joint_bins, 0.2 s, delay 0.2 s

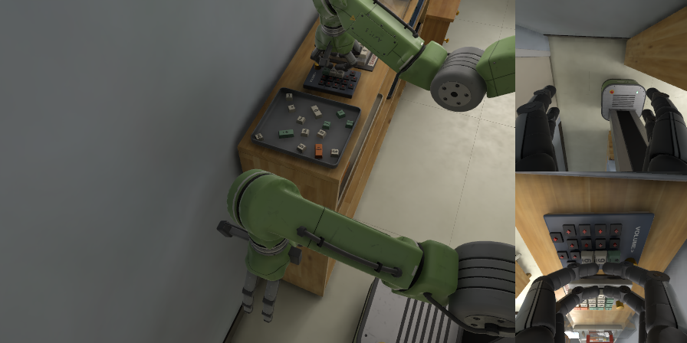R joints 10 6 27 83 105 143 104, 507 -350 42, 2 -31 -95, 100 5 0, 4, tips 18 -10 130, 18 10 131, -18 10 130, -18 -10 131. L joints 7 -33 74 72 120 148 -158, 419 242 63, 0 0 -100, 0 -100 0, 126, tips 18 74 147, 18 -74 147, -18 -74 147, -18 74 147. Torso joints 757. Base. Camera 284 452 749, 31 -48 -82, -90 -43 -9

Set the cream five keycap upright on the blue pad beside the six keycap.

116 127 133 122 112 145 131 32 128 127 128 128 128 128 128 129 128 128 127 128 128 128 128 128 128 128 128 255 128 128 128 128 128 128 128 128 128 128 128 128 128 128 128 128
